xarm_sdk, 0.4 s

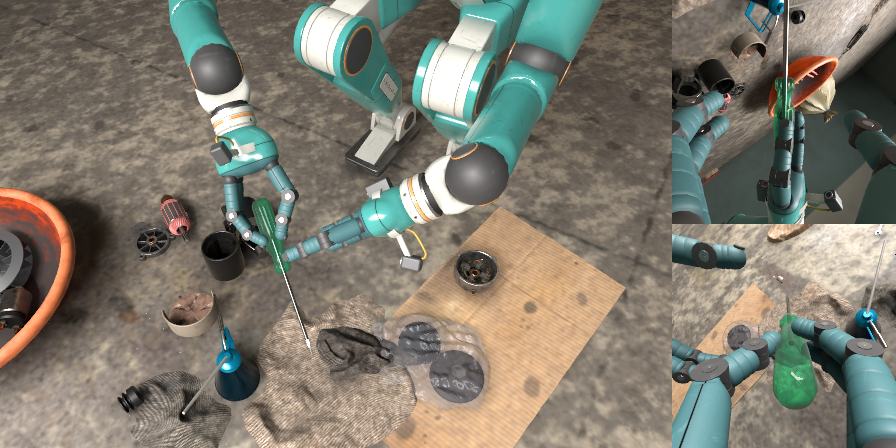R 511 -7 282, 43 63 -65, 57 -75 -34, 12, tips 0 -11 146, 12 14 148, -12 22 147. L 500 59 282, 46 -71 -54, 78 4 62, 102, tips 0 61 146, 12 -59 148, -12 -57 148. Camera 828 325 846, -51 -36 -78, -54 84 -4
right.set_servo_cartesian([511.4, -6.9, 281.7, -152.2, -42.5, 17.7])
right.set_gripper_position(81)
right.move_thumb(0.0, -10.6, 146.2)
right.move_index(11.5, 14.5, 147.6)
right.move_middle(-11.5, 22.5, 147.0)
left.set_servo_cartesian([499.7, 58.7, 282.0, 130.8, 34.8, 59.5])
left.set_gripper_position(688)
left.move_thumb(0.0, 61.3, 145.8)
left.move_index(11.5, -58.6, 147.8)
left.move_middle(-11.5, -57.0, 147.9)

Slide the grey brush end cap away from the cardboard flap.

right.set_servo_cartesian([511.4, -7.0, 282.1, -152.2, -42.5, 17.7])
right.set_gripper_position(0)
right.move_thumb(0.0, 6.6, 138.0)
right.move_index(11.5, 7.8, 145.5)
right.move_middle(-11.5, -2.7, 137.5)
left.set_servo_cartesian([481.5, 87.3, 302.7, 130.9, 34.8, 59.4])
left.set_gripper_position(726)
left.move_thumb(0.0, 63.1, 145.2)
left.move_index(11.5, -62.2, 146.5)
left.move_middle(-11.5, -61.6, 146.7)
